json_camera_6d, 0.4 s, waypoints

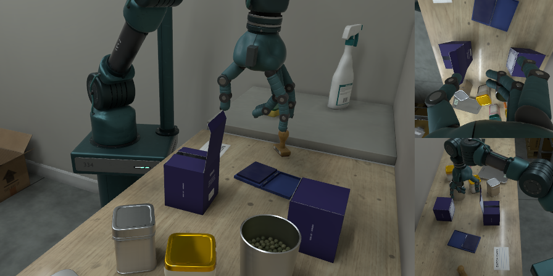R 87 -58 680, -7 88 46, 93 23 -30, 48, tips 0 -55 144, 35 68 147, 12 12 141, -12 12 141, -35 68 147. Camera 462, 2 -91 -40
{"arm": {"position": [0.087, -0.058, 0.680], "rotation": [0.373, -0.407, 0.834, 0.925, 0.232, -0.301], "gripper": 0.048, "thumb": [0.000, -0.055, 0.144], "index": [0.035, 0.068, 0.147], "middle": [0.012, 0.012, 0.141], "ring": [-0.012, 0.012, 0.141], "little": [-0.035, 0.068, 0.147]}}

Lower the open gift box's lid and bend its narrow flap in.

{"arm": {"position": [0.087, -0.058, 0.680], "rotation": [0.373, -0.407, 0.834, 0.925, 0.231, -0.300], "gripper": 0.027, "thumb": [0.000, -0.055, 0.144], "index": [0.035, 0.075, 0.146], "middle": [0.012, -0.010, 0.130], "ring": [-0.012, -0.010, 0.130], "little": [-0.035, 0.075, 0.146]}}
